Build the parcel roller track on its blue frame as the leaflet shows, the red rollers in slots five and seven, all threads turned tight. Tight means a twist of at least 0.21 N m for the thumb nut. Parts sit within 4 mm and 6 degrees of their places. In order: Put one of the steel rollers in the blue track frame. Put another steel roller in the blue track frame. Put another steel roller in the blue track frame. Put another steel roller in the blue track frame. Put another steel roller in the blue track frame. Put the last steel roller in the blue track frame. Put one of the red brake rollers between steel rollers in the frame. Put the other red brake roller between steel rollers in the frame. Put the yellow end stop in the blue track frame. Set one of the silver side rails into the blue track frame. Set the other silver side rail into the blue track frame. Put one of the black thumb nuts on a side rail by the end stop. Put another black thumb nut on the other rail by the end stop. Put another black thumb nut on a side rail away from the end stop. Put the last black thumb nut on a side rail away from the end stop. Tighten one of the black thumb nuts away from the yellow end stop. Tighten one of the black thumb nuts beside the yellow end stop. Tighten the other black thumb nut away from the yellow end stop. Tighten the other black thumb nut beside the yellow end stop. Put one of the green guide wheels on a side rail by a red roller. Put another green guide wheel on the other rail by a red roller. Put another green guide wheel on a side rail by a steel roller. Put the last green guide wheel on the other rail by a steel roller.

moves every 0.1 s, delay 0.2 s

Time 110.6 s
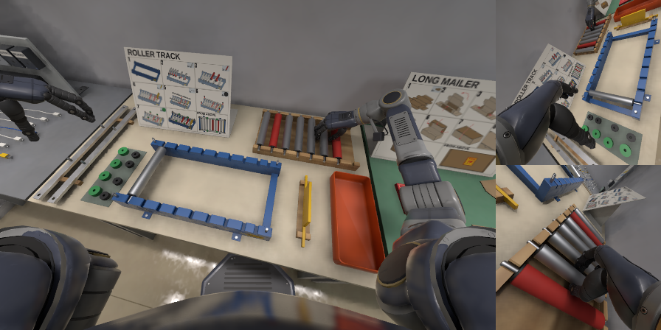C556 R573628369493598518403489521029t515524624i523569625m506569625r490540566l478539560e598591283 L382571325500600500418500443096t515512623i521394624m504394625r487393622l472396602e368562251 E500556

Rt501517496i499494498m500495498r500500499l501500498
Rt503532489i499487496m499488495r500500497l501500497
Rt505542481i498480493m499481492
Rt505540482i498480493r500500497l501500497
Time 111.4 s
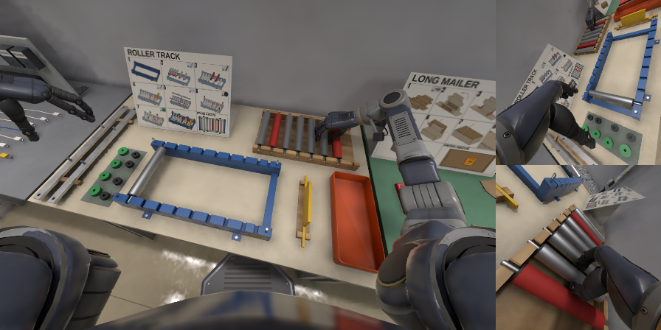C556 R573628369492598518403489521025t515528624i523568625m506567625r490540562l479539556e598591283 L382571325500600500418500443096t515512623i521394624m504394625r487393622l472396602e368562251 E500556

R500488499t505540481r500501497l500500498e504492502
R500473499
R498459497m500481492r500501498l500501498
R492453494
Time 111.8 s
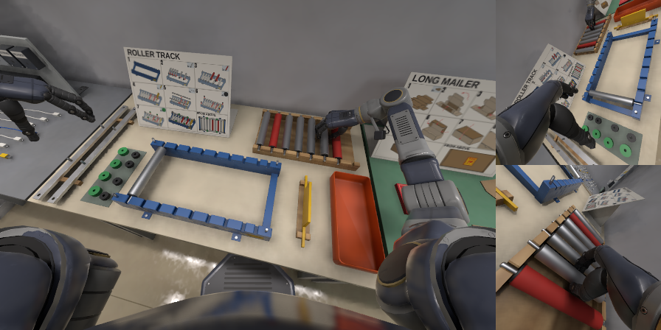C556 R573625369493598518403489521024t515527624i522567625m505567624r490540559l479539553e598590283 L382571325500600500418500443096t515512623i521394624m504394625r487393622l472396602e368562251 E500556

R479460489
R465472483r499501499l500501499e503500496
R457486478e501508493
R454495477e497513494
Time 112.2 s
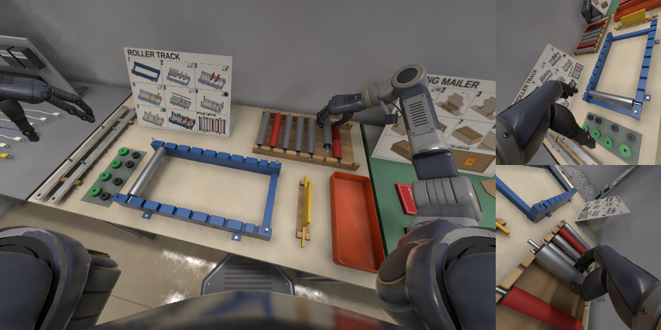C556 R566608366493598518403489521024t515528624i523567625m506567625r490541557l479540552e601585283 L382571325500600500418500443096t515512623i521394624m504394625r487393622l472396602e368562251 E500556

R454499476r500501499l500501499e495514496
R454499477e494511498
R453500477e493510500
R453499476e491508503
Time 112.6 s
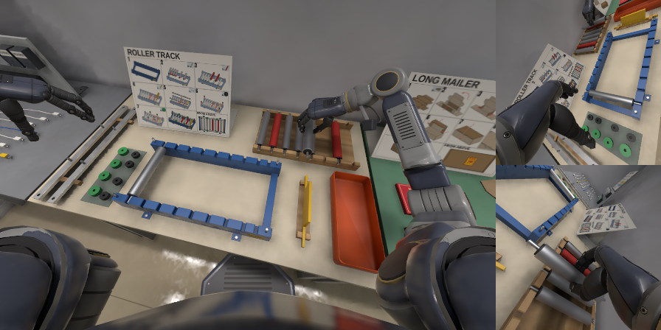C556 R546605356493598518403489521024t515528624i523567625m506567625r490542556l478541551e600590280 L382571325500600500418500443096t515512623i521394624m504394625r487393622l472396602e368562251 E500556

R453499476e490507505
R453499477e489505508
R454499478e488504511
R453499478e486502514
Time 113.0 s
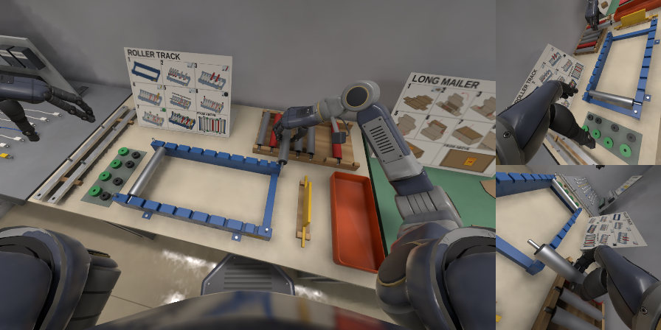C556 R525606346493598518403489521024t515528624i523567625m506567625r490542556l478542551e597594281 L383571325500600500418500443096t515512623i521394624m504394625r487393622l472396602e368562251 E500556

R453499479e483500517
R453499480e481499519
R452499481e477497522
R451499482e474496523
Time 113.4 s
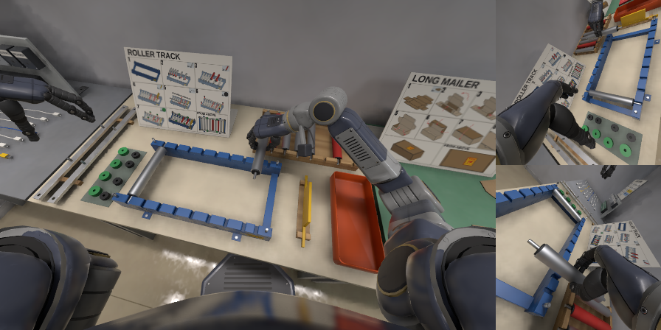C556 R503606337493598518403489521024t515528624i523567625m506567625r490542556l478542551e591595287 L383571325500600500418500443096t515512623i521394624m504394625r487393622l472396602e368562251 E500556

R451499483e470494523
R451499484e467493523
R451498486
R451499488
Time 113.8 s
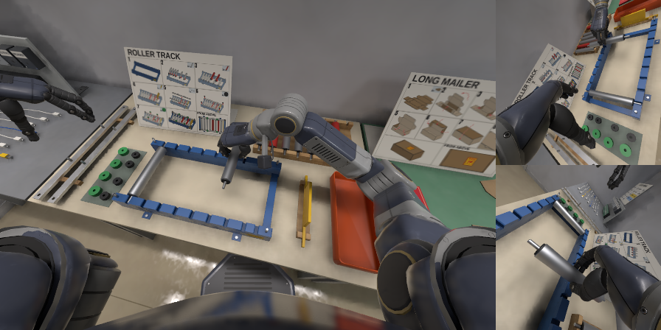C556 R478606329493598518403489521024t515528624i523567625m506567625r490542556l478542551e575592300 L383571325500600500418500443096t515512623i521394624m504394625r487393622l472396602e368562251 E500556

R450499491
R450499493
R449498495e456485513
R449498497
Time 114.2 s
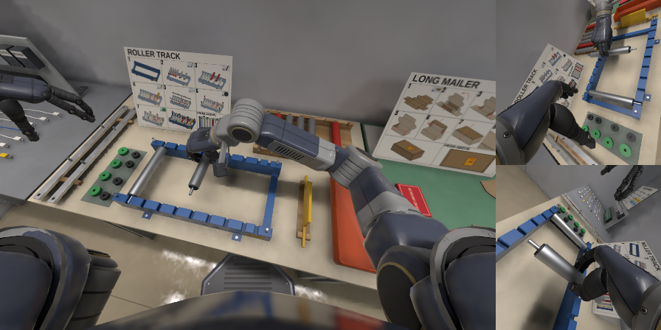C556 R459606325493598517403489521024t515528624i523567625m506567625r490542556l478542551e562589306 L383571325500600500418500443096t515512623i521394624m504394625r487393622l472396602e368562251 E500556

R450498498
R451500498
R455507498
R464515499
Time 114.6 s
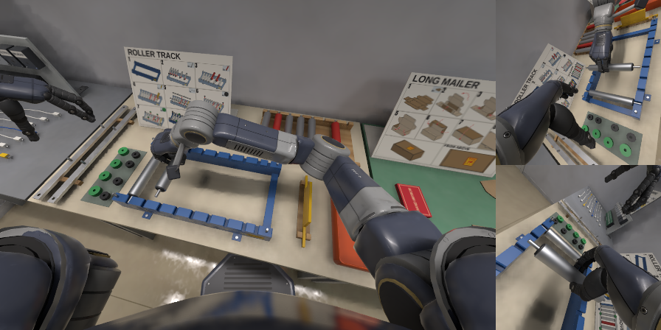C556 R436606324493598517403489521024t515528624i523567625m506567625r490542556l478542551e542583310 L383571325500600500418500443096t515512623i521394624m504394625r487393622l472396602e368562251 E500556

R479520500e483502495
R493520500
R501512500
hold
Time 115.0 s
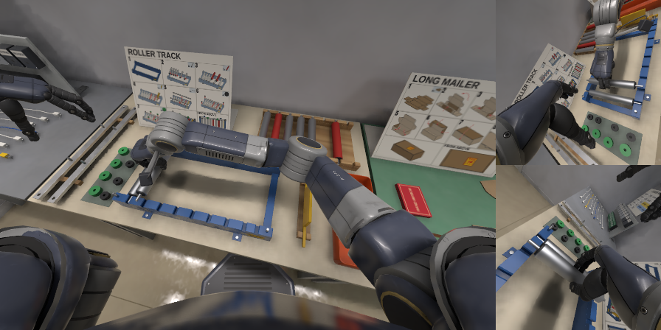C556 R422613324493598517403489521024t515528624i523567625m506567625r490542556l478542551e528582308 L383571325500600500418500443096t515512623i521394624m504394625r487393622l472396602e369562251 E500556

hold
hold
hold
hold
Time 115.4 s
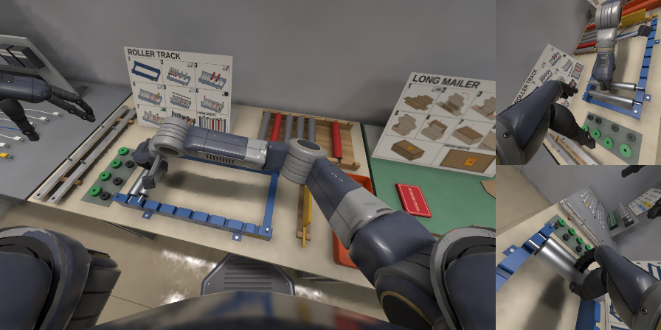C556 R422615324492598518403489521024t515528624i523567625m506567625r490542556l478542551e528583308 L383571325500600500418500443096t515512623i521394624m504394625r487393622l472396602e368562251 E500556

hold
R502498499
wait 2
R501499499
hold
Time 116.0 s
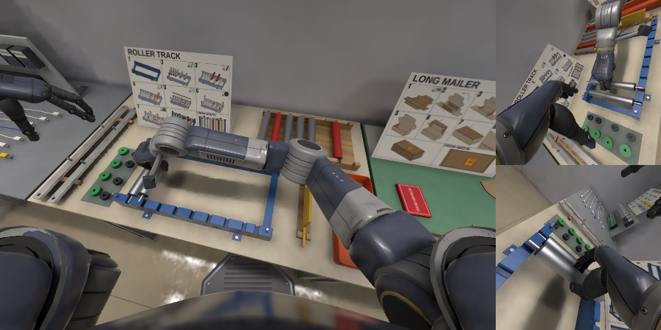C556 R422615324492598518403489521024t515528624i523567625m506567625r490542556l478542551e528583308 L383571325500600500418500443096t515512623i521394624m504394625r487393622l472396602e368562251 E500556

R501499498501500500500
R501500497502499500500
R501504497
R502510498
R502513499
R501512499
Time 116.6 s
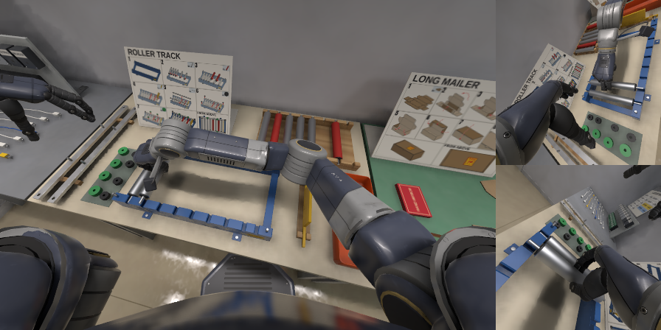C556 R422616324492598519403489520024t515528624i523567625m506567625r490542556l478542551e528584308 L383571325500600500418500443096t515512623i521394624m504394625r487393622l472396602e368562251 E500556

R501509499
hold
R501500499
hold
